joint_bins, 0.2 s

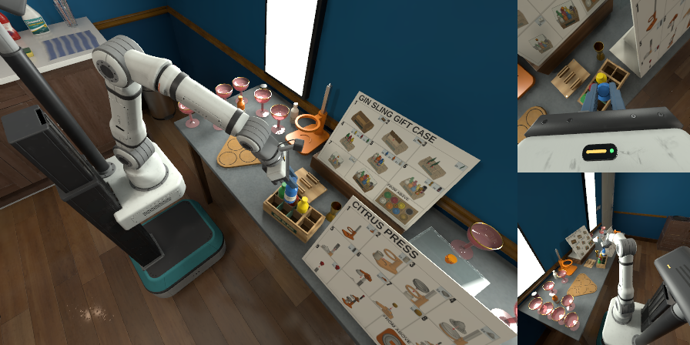R joints 62 16 98 17 36 -29, 379 -524 241, 39 -37 -84, -70 -72 0, 20. Torso joints 400. Base. Camera 9 -796 857, 40 47 -79, 77 -64 0

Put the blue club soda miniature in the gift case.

127 142 126 110 112 163 0 128 128 128 128
